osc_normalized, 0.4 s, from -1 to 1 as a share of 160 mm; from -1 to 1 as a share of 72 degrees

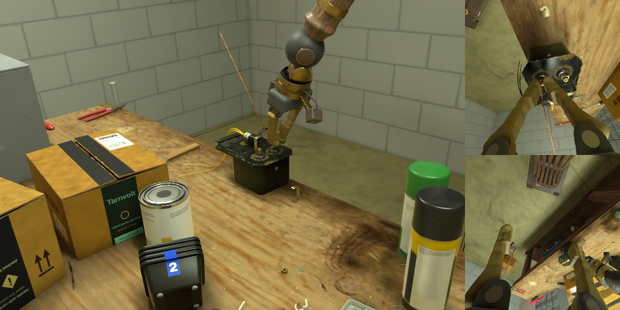R 363 21 379, 0 0 -100, 0 100 0, 100. L 564 307 113, 31 -15 -94, 44 90 0, 5. Camera 322 1119 468, 36 -83 -42, -93 -37 -6

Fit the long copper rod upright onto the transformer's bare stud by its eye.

[0.000, 0.000, 0.000, 0.000, 0.000, 0.000, -1.00, -0.004, 0.000, -0.016, 0.000, 0.000, 0.000, 0.85]
